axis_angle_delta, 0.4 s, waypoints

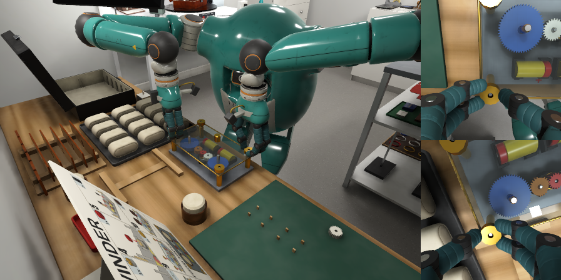R 428 -112 875, 0 0 -100, 62 78 0, 14, tips 0 -18 145, 12 12 146, -12 13 146. L 405 106 877, -2 0 -100, -42 -91 1, 14, tips 0 17 145, 12 -13 146, -12 -15 147. Base. Camera 953 273 1291, -73 -37 -57, -45 89 -1

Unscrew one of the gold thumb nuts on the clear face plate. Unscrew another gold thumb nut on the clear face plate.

right position: 0.0 0.0 0.0; rotation: 0.00 0.00 1.00 54.7; gripper: 0.0; thumb: 0.0 1.9 -0.8; index: 0.0 -1.6 -0.7; middle: 0.0 -1.7 -0.7
left position: 0.0 0.2 0.0; rotation: 0.01 -0.01 1.00 54.4; gripper: 0.0; thumb: 0.0 -2.1 -0.9; index: 0.0 1.4 -0.6; middle: 0.0 1.7 -0.7
